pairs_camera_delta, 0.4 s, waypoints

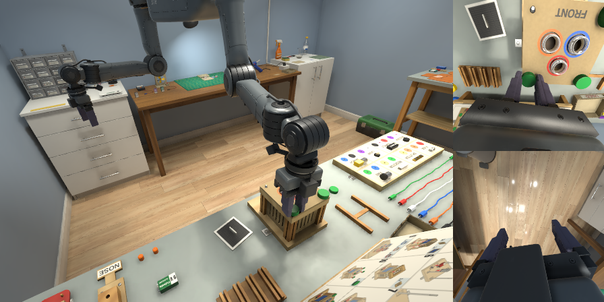R -629 -141 997, 5 84 54, -76 -32 57, 94. L 169 143 547, 6 84 55, 93 -24 28, 29. Base. Camera 565, -5 -84 -54

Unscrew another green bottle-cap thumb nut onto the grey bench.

R: position x=+1 y=+0 z=+0 | L: position x=+1 y=+0 z=-1 rotation rx=-2.9 ry=-46.1 rz=-30.0 grip=-9 | base forward=+0 left=+0 turn_left=+0.0
